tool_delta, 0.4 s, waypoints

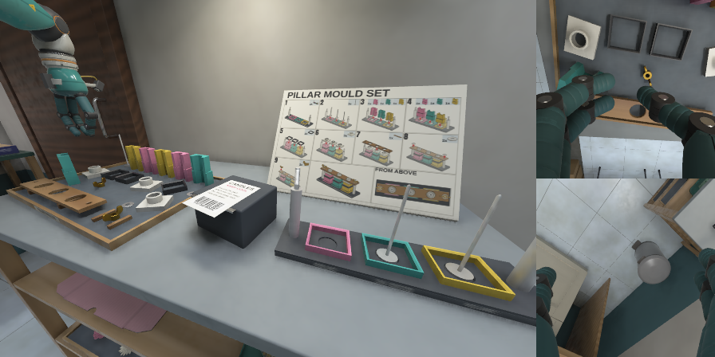R 401 -96 -138, 0 100 0, -42 0 91, 126, tips 0 -75 146, 12 74 147, -12 74 147. L -509 60 511, -1 100 1, 95 1 -31, 20, tips 0 19 145, 12 -18 147, -12 -18 147. Base. Head 40 22. Camera 220, 0 37 93, 100 0 0

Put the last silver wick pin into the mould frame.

R501501500500500500500 L500499501500500500501t500500501i500500500m500500500 B484535479
